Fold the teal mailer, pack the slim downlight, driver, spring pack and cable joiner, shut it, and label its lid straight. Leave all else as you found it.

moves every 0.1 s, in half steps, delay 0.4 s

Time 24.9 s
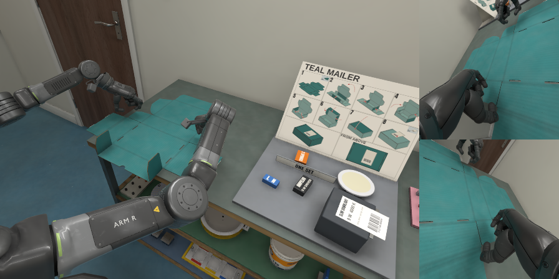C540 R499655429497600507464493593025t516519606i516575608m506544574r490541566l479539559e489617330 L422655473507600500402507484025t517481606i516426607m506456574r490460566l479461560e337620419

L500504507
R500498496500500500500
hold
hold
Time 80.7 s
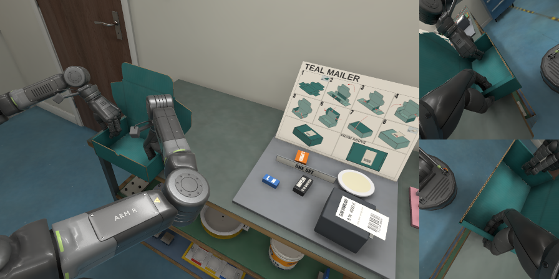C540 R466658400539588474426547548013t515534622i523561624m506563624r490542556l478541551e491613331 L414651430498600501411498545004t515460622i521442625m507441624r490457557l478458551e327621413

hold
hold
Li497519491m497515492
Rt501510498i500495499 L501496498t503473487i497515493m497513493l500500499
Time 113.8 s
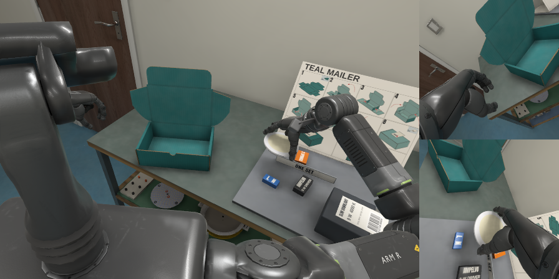C540 R560632394501600498452502587096t516509628i524631610m501626619r490540566l479540559e600607304 L412626415509598515451518415032t515477625i524430625m506430626r490460566l479461559e345612335

R381500548502486501500
R379502539502486501500
R376504528502488501500
R372506515503492499500
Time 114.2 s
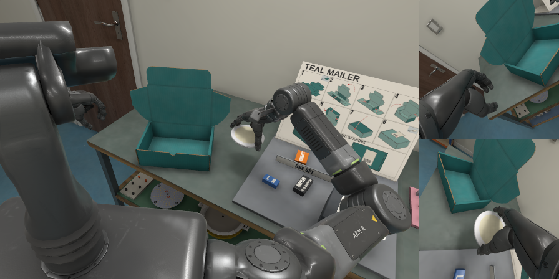C540 R535633404501600498442503582096t516509628i524631610m501626619r490540566l479540559e590613324 L412626415509598515451518415032t515477625i524430625m506430626r490460566l479461559e345611335

R374508504503494499500
R380526498500494500500
R396546498
R434574498502498501500e462532510
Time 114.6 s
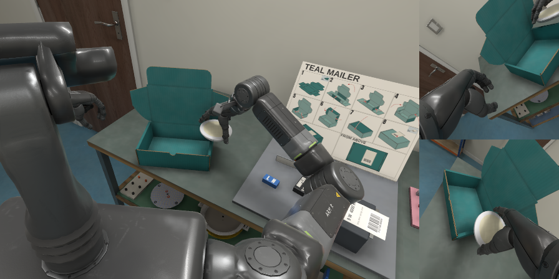C540 R510634412501600498435503576096t516509628i524631610m501626619r490540566l479540559e575615340 L412626415509598515451518415032t515477625i524430625m506430626r490460566l479461559e345612335

R475592499502498501500
R499586497
R504568498
R503542499
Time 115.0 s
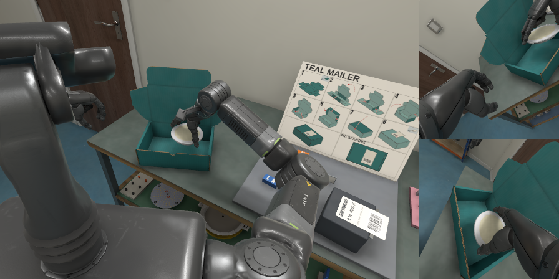C540 R487641413502600498433503574096t516509628i525631610m502626619r490540566l479540559e561618350 L412626415509598515451518415032t515477625i524430625m506430626r490460566l479461559e345612335

R501528498
R501512498
R502504497
hold
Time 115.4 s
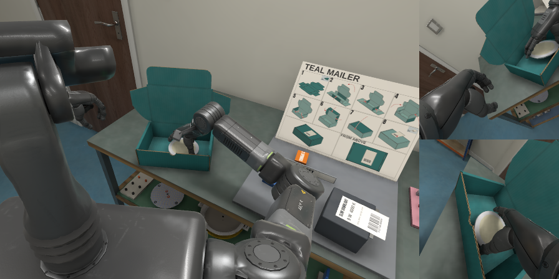C540 R485657413502600498432503574096t516509628i525631610m501626619r490540566l479540559e559625347 L412626415509598515451518415032t515477625i524430625m506430626r490460566l479461559e345611335

hold
hold
hold
L505494499
hold
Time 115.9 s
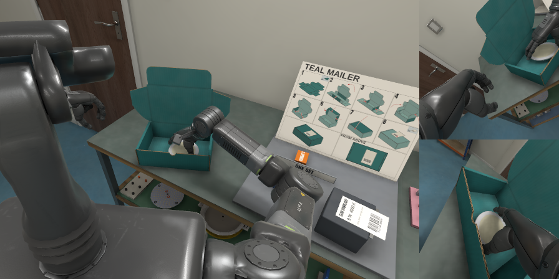C540 R485660413502600499432502574096t516509628i525631610m501626619r490540566l479540559e559627346 L412626415509598515451518415032t515477625i524430625m506430626r490460566l479461559e345611335

L504496498
hold
hold
Rt501496499m500503499
Rt501493499m500504498
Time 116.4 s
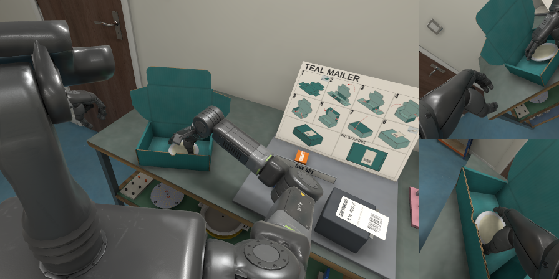C540 R485660413502600498432503574096t516509628i525631610m501626619r490540566l479540559e559627347 L412626415509598515451518415032t515477625i524430625m506430626r490460566l479461559e345611336

Rt502492499m500505498
Rt502492499
Rt502495499m500499500
Rt501499500m500497501
Rt501503500
Rt500508501
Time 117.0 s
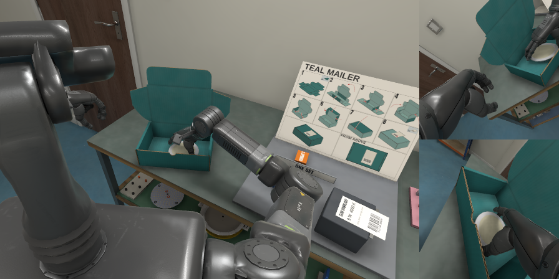C540 R485660413502600498432503574096t517505627i525631610m501630618r490540566l479540559e559627347 L412626415509598515451518415032t515477625i524430625m506430626r490460566l479461559e345611336

Rt499511501m500499501
Rt497508501
Rt496505500m500499501
Rt496505500m500498501
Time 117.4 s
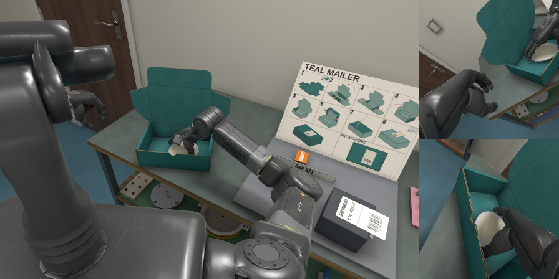C540 R485660413502600498432503574096t518503627i525631610m501629618r490540566l479540559e559627346 L412626415509598515451518415032t515477625i524430625m506430626r490460566l479461559e345611335

Rm500497501
R503492499m500496501
R503478499t498505500
R502460501t501505500
R501444498t504504500m501498501
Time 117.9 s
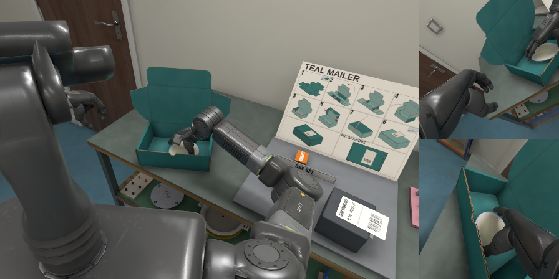C540 R485660412502600498432503574096t516506627i525631610m501628619r490540566l479540559e559627346 L412626415509598515451518415032t515477625i524430625m506430626r490460566l479461559e345611336

R499448497t506504501
R501470498t506504501m501498502
hold
Rt500505500
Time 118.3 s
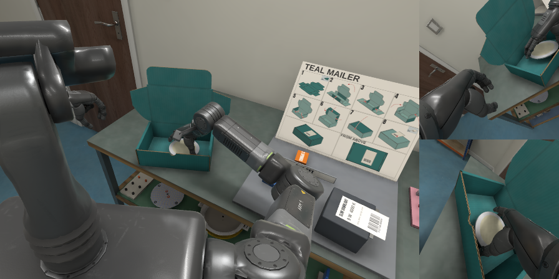C540 R485655413502600498432503574096t515508627i525631610m501628619r490540566l479540559e559626347 L412626415509598515451518415032t515477625i524430625m506430626r490460566l479461559e345611336

hold
hold
hold
R502496497
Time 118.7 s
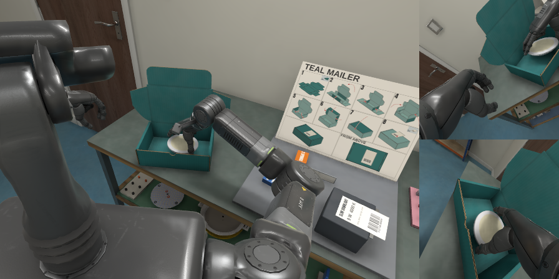C540 R485650413502600498432503574096t522509628i525631610m502628619r490540566l479540559e559623348 L412626415509598515451518415032t515477625i524430625m506430626r490460566l479461559e345611335

hold
hold
hold
R507514500
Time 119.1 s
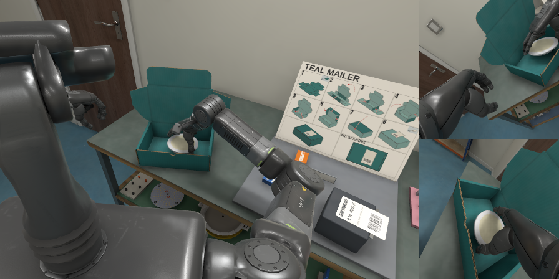C540 R485650413502600498432502574096t521510627i525631610m502629619r490540566l479540559e559623348 L412626415509598515451518415032t515477625i524430625m506430626r490460566l479461559e345611335

R512532500
R514540499
R512534500
R507526500
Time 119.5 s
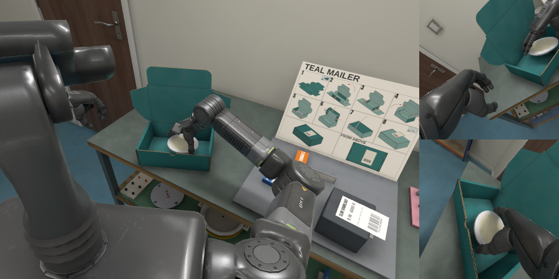C540 R485650413502600498432502574096t521510627i525631610m502629619r490540566l479540559e559623348 L412626415509598515451518415032t515477625i524430625m506430626r490460566l479461559e345611335

R503520499
hold
hold
Rt496494499m499499499
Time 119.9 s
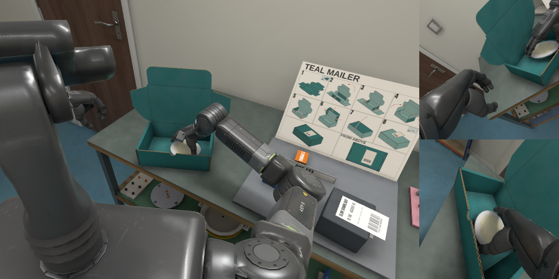C540 R488658413502600498432503574096t521510627i525631610m502629619r490540566l479540559e561626346 L412626415509598515451518415032t515477625i524430625m506430626r490460566l479461559e345611335

Rt495497500m499498499
Rt494501500
Rt495505500m499498500
Rm500498501
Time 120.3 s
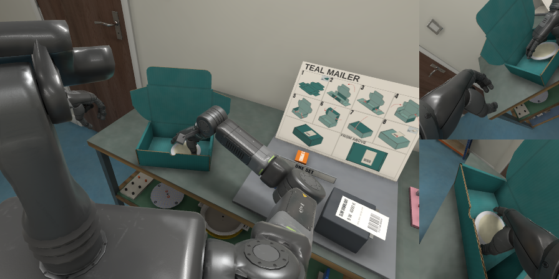C540 R487660413502600498432503574096t520509627i525631610m502629619r490540566l479540559e560627346 L412626415509598516451518415032t515477625i524430625m506430626r490460566l479461559e345611335

Rt496505500m501498503
Rt498505500m502497504
Rt498499500m501500502
Rt499495499m501500500
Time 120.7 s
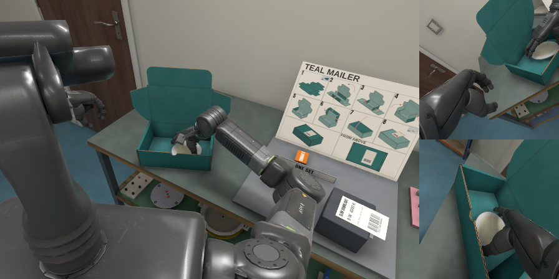C540 R487660413502600498432503574096t515507627i525631610m500628618r490540566l479540559e560627346 L412626415509598515451518415032t515477625i524430625m506430626r490460566l479461559e345611335

Rt499494499m499501498
Rt499492498m498505494
R502500497t499496499m499501497
Rt501502500m500500499
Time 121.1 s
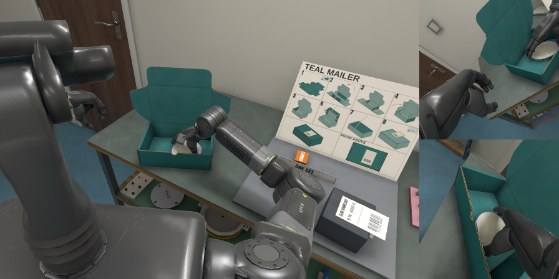C540 R487660413502600498432503574096t514507627i525631610m502629619r490540566l479540559e560627346 L412626415509598515451518415032t515477625i524430625m506430626r490460566l479461559e345611336

R501498498t502504501m500498502
Rt503504501
Rt503504501
Rt503504501
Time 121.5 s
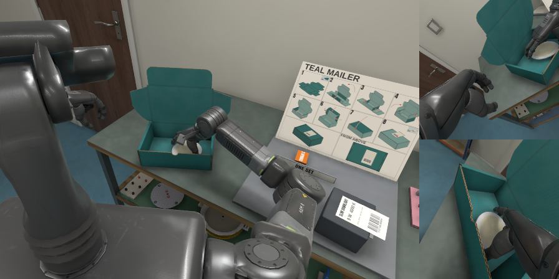C540 R488660413502600498432503574096t512501625i525631610m500631615r490540566l479540559e560627346 L412626415509598515451518415032t515477625i524430625m506430626r490460566l479461559e345611335

Rt502504501
Rt502505501
Rt501505500
Rt500503500
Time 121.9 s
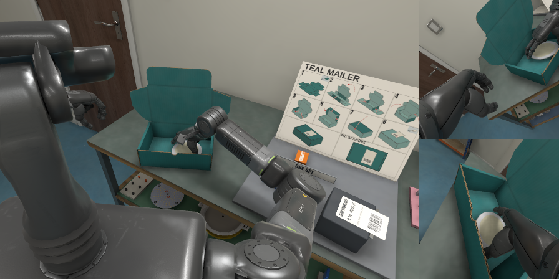C540 R488660413502600498432503574096t514504626i525631610m500630617r490540566l479540559e560627346 L412626415509598515451518415032t515477625i524430625m506430626r490460566l479461559e345611335

Rt499503500
Rt499505501
Rt498505501
Rt498504500
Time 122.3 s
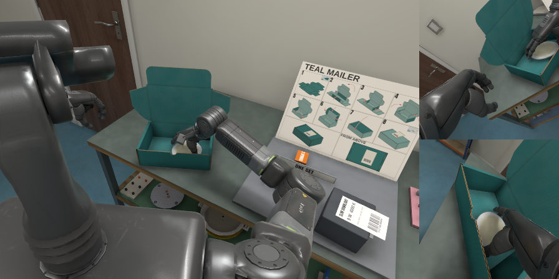C540 R488660413502600498432503574096t515506627i525631610m500630617r490540566l479540559e560627346 L412626415509598515451518415032t515477625i524430625m506430626r490460566l479461559e345611335

Rt500494499m504501502
Rt500486497m507497504
Rt500480495m506498503
Rt500480494m501501500
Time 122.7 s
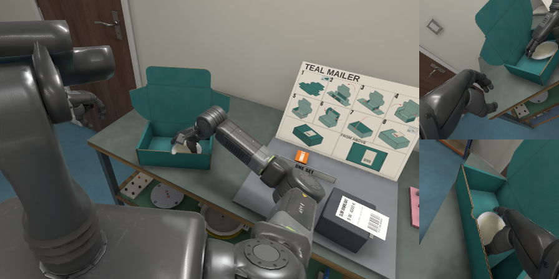C540 R487660413502600498432503574096t514508627i525631610m500630617r490540566l479540559e560627346 L412626415509598515451518415032t515477625i524430625m506430626r490460566l479461559e345611335

Rt501491498m498504498
Rt503505502
Rt503504502m499501499
Rt502500500
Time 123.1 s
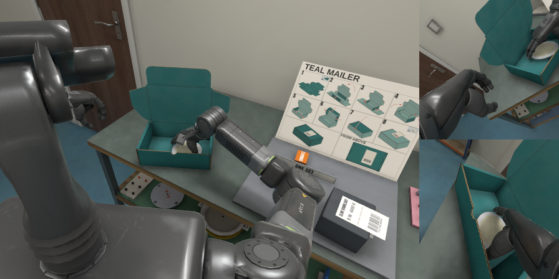C540 R487660413502600498432503574096t514494624i525631610m506629620r490540566l479540559e560627346 L412626415509598515451518415032t515477625i524430625m506430626r490460566l479461559e345611335

Rt501495498
Rt500495498
Rt500496499
hold
